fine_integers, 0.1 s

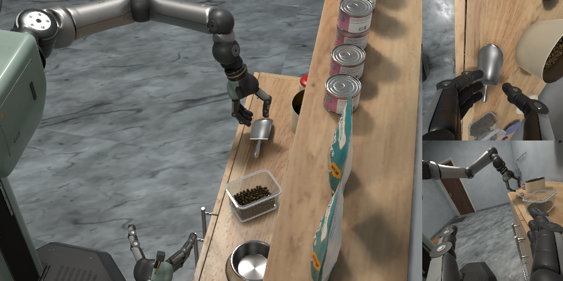R 511 -138 129, -12 99 -7, 97 10 -23, 126, tips 0 -75 145, 23 74 147, 0 74 147, -23 74 147. L 649 369 84, 40 -9 -91, 91 12 39, 34, tips 0 27 145, 23 -25 147, 0 -25 147, -23 -25 147. Camera 906 -1041 1531, -18 65 -74, 97 24 -3
51130,-13794,12907,-12879,-11485,-9245,12610,0,-7531,14509,2303,7364,14674,0,7364,14674,-2303,7364,14674,64861,36851,8423,18451,20516,2854,3402,0,2663,14520,2303,-2509,14662,0,-2509,14662,-2303,-2508,14662

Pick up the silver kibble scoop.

51120,-13821,12868,-12871,-11488,-9254,12610,0,-7528,14510,2303,7360,14675,0,7360,14675,-2303,7360,14675,65039,33248,8487,18670,20304,2787,3403,0,2655,14528,2303,-2546,14679,0,-2546,14679,-2303,-2546,14679
